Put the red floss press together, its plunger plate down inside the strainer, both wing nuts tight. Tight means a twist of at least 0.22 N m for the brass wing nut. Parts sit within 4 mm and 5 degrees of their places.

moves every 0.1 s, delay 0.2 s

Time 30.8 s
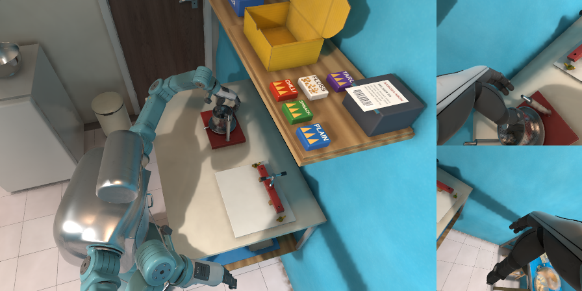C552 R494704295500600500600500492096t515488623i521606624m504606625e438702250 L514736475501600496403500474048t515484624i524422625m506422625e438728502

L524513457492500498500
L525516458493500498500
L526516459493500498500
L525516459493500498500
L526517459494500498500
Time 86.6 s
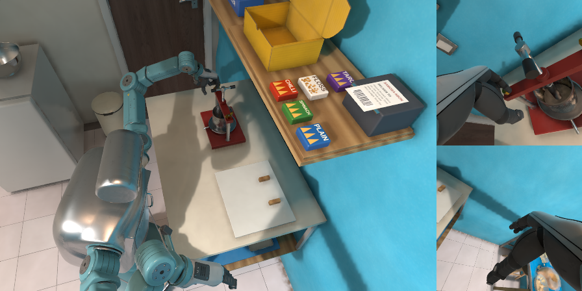C552 R493704295500600500600500492096t515488623i521606624m504606625e438702250 L491736515501600500415501448029t515483624i516422626m506457574e404719502

L510501523500506500500
L519502514500505501500
L522502503500505501500i499496501
L520502491500505500500i499494501
L514501483500506500500i499494501
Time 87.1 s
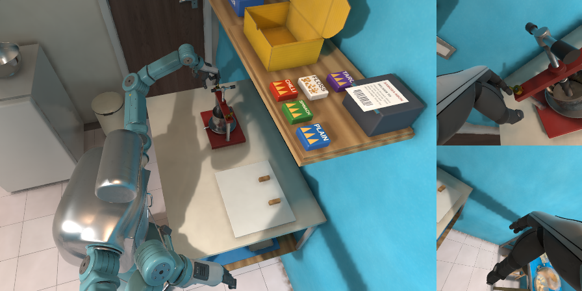C552 R493704295500600500600500492096t515488623i521606624m504606625e438702250 L496736523500600500410500457026t515483624i515428625m506457574e411722504

L503500479500506500500
L492500479500506500500
L482499487500506500500
L477500497500506500500
L478500509500506500500i501504499
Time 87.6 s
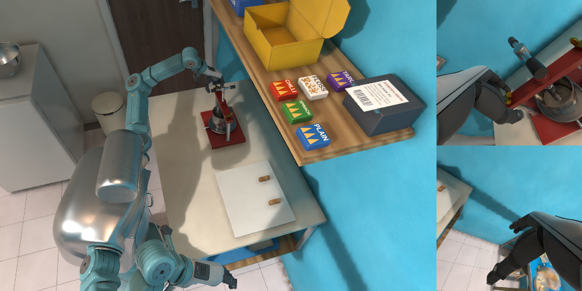C552 R493704295500600500600500492096t515488623i521606624m504606625e438702250 L495736514500600500406500467030t515483624i514419626m506457574e408722504

L484500518500506500500i501506499
L495500524499506500500i501506499
L505500525500505500500i500504500
L515501519500505500500
L521501510500505501500
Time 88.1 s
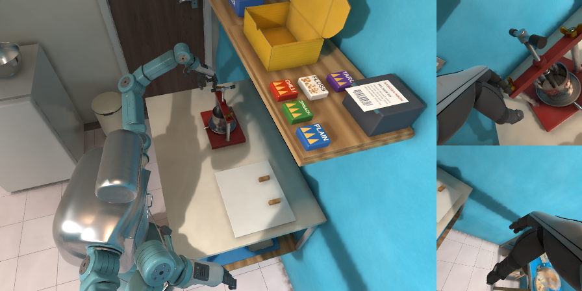C552 R493704294500600500600500492096t515488623i521606624m504606625e438702250 L490736523501600500402501478027t515483624i516427625m506457574e405722503

L522502497500505501500i499496500
L519502487500506500500i499494501
L509501480500506500500i499494501
L498501478500506500500i500495501
L487500483500506500500i500498500
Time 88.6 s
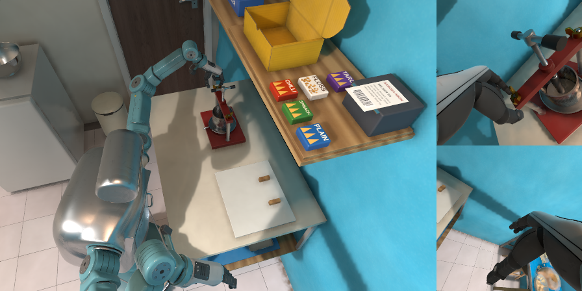C552 R494704295500600500600500492096t515488623i521606624m504606625e438702250 L498737519500600500401500489029t515483624i514422626m506457574e415725505

L480500491500506500500
L478500503500506500500i501503500
L481500513500506500500
L490500522500506500500i501506499
L500500525500505500500i500507499
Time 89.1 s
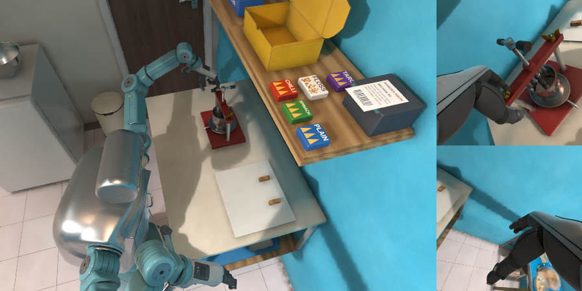C552 R493704295500600500600500492096t515488623i521606624m504606625e438702250 L490737519501600500400501499031t515483624i515419626m506457574e405723503

L511500521500505500500
L519501515500505500500i499503500
L523502503500505501500i499499500
L522503492500505501500i499496500
L515502483500506500500i499494501
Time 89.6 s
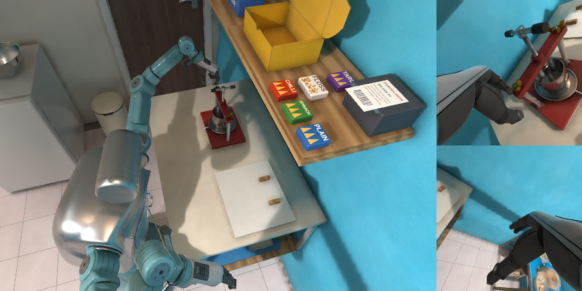C552 R493704295500600500600500492096t515488623i521606624m504606625e438702250 L495736527501600499400501509025t515483624i516430624m506457574e418727505

L505501478500506500500i499493501
L493500480500506500500i499495501
L483500486500506500500i500497500
L478500498500506500500
L479500509500506500500i501502500
